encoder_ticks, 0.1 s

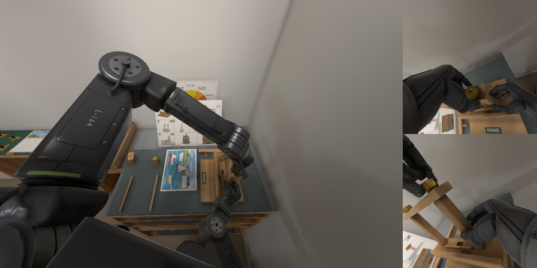R joints -17 0 -45 106 100 64 -13, 406 -21 154, 91 33 -24, 28 -94 -20, 15, tips 13 24 104, 19 51 105, 3 52 105, -11 52 102, -23 48 92. L joints 107 16 -118 115 68 -50 58, 415 -36 260, -7 20 -98, -64 75 20, 18, tips 13 -18 105, 12 -61 106, 5 -36 61, -8 -34 54, -18 -33 49. Torso joints 851. Base. Head 17 46. Camera 130 23 722, 66 20 -72, 29 -96 0
1855,2044,1541,3258,3191,2776,1896,15,13,24,104,19,51,105,3,52,105,-11,52,102,-23,48,92,3261,2229,708,3362,2826,1481,2710,18,13,-18,105,12,-61,106,5,-36,61,-8,-34,54,-18,-33,49,851,0,0,2048,2237,2574

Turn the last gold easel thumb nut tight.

1855,2043,1541,3258,3191,2776,1896,0,15,46,96,17,37,100,3,47,103,-10,50,101,-23,48,92,3255,2183,722,3382,2741,1331,2995,10,12,-23,105,12,-54,106,5,-36,62,-8,-34,55,-18,-33,49,851,0,0,2048,2237,2574
